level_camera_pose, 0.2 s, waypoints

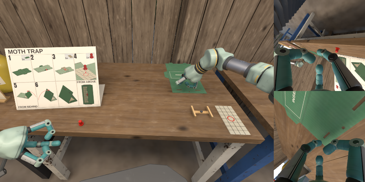R 252 464 617, -34 86 37, -2 38 -92, 10, tips 0 0 147, 17 9 108, -17 10 108. L -277 431 233, 66 67 34, -74 64 18, 10, tips 0 0 147, 17 -9 109, -17 -9 108. Base. Camera 513, 0 64 77, 100 0 0
R563616404466586537498538408010t500500500i500500500m500500500 L431608308566567534426564518010t500500500i500500500m500500500 B500500500

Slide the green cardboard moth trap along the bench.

R562623404466586537498538408010 L431608308566567534425564518010t500500499
